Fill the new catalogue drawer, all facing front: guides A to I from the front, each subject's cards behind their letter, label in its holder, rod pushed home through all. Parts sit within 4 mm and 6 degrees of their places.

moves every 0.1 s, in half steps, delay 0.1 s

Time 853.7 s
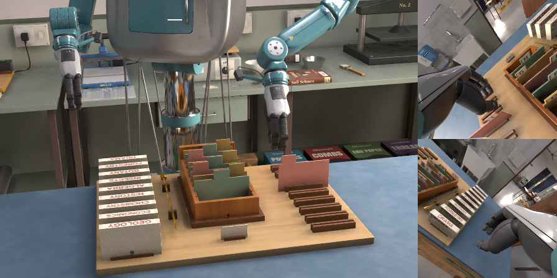C522 R414616616500600500517500402025t515527625i521566625m504567625e397592706 L541637591499600500484500599022t516472624i521435625m504435625e589557652

L539560521
L516562509
L503548502
L499526502
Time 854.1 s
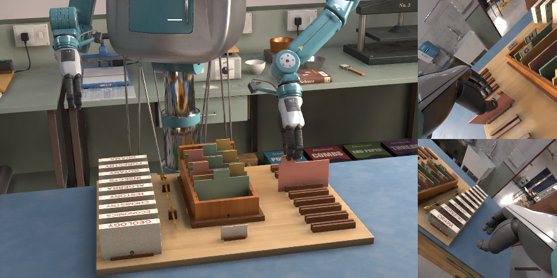C522 R414617616500600500517500402025t515527625i521566625m504567625e397592706 L548647595500600500483500599022t516472624i521435625m504435625e591556657

hold
hold
Lt500495500i501504500m500504500
Lt499496501
Lt499495500
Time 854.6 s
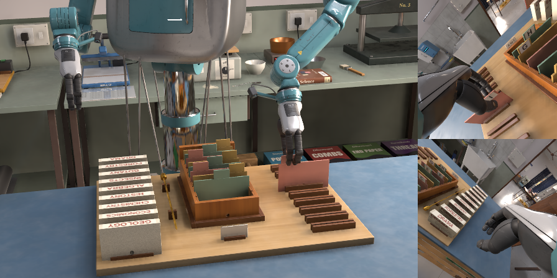C522 R414616616500600500517500402025t515527625i521566625m504567625e397592706 L548650595500600500483500599020t516471624i521436625m504435625e590559657

Lt500494500i500504500m500504500
Lt501492499m500504500
Lt501492499i500504499m500505499
Lt501493499i500505499m500505499
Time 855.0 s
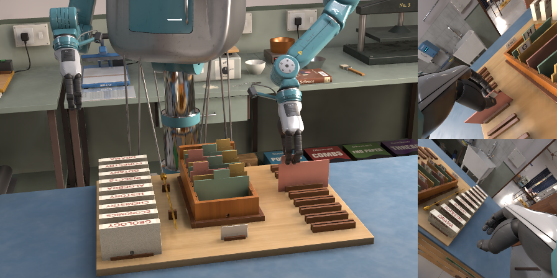C522 R414617616500600500517500402025t515527625i521566625m504567625e397592706 L548649595500600500483500599008t515464624i522441625m504441625e590559657

Li500505499m500506498
Lt501496499i499504499
Lt501493498i499505499m500506498
Lt501490497i499505499m500506498
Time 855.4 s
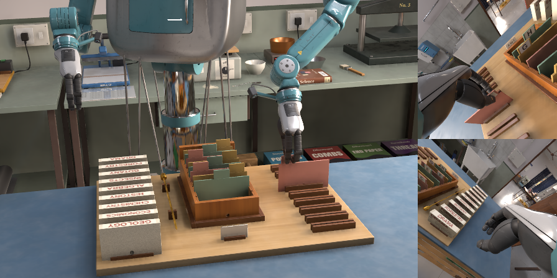C522 R414617616500600500517500402025t515527625i521566625m504567625e397592706 L548649595500600500483500599000t516460624i522445625m504445625e590559657

Lt501489496i499506498m501506497
L500496500t501488495i499508497m501507496
L500472500t500487495
L498440499
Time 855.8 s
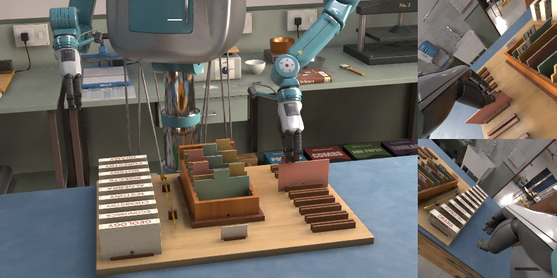C522 R414617616500600500517500402025t515527625i521566625m504567625e397592706 L548649595500600500483500599000t516459624i520446625m504446624e590558657

L490414497
L478400496e519438477
L465398490
L456406482
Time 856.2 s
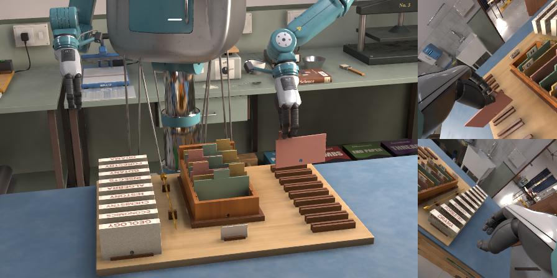C522 R414616616500600500517500402025t515527625i521566625m504567625e397591706 L546633595500600500483500599000t516459624i520446625m504447624e594548654

L436434465501500498500
L419462448502500497500
L413484436502500497500
L411496432502500497500
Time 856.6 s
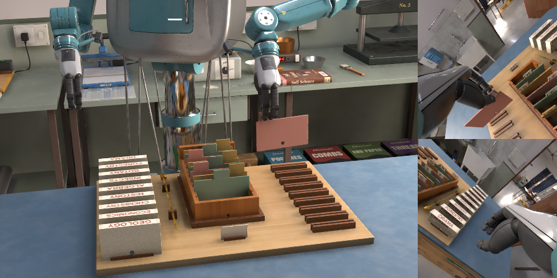C522 R414617616500600500517500402025t515527625i521566625m504567625e397591706 L531618586501600501483499599000t516459624i520446625m504447624e590552649

L410500434502500497500
L410498434e402544441
L411500432501500496500
L414504434
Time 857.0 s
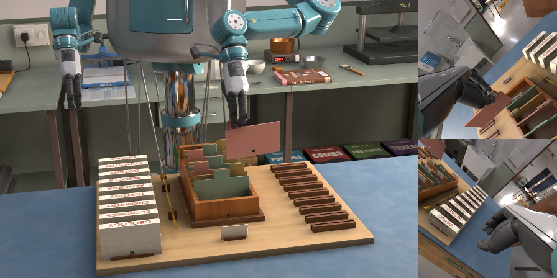C522 R414617616500600500517500401025t515527625i521566625m504567625e397591706 L512618572503600503483498598000t516459624i520446625m504447624e570566637

L424528444501500498500
L442554457
L469562478498500499500
L492552491
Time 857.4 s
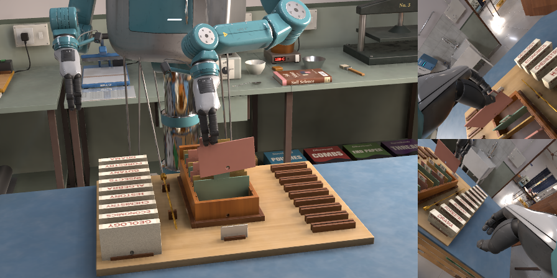C522 R414617616500600500517500401025t515527625i521566625m504567625e397591706 L497625561505600505483496598000t516459624i520446625m504447624e550570629

L503532500
L503512502
hold
hold
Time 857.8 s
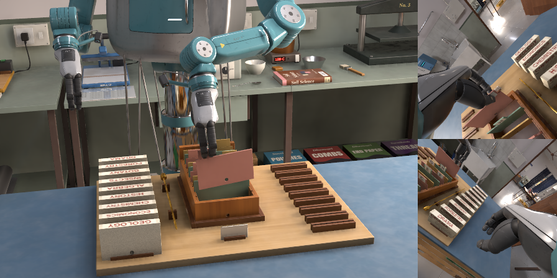C522 R414616616500600500517500402025t515527625i521566625m504567625e397591706 L497630561505600504483497598000t516459624i520446625m504447624e546572630

L502508504492508507500
L501518508489516512500
L501518508491514508500
L499512504496506505500
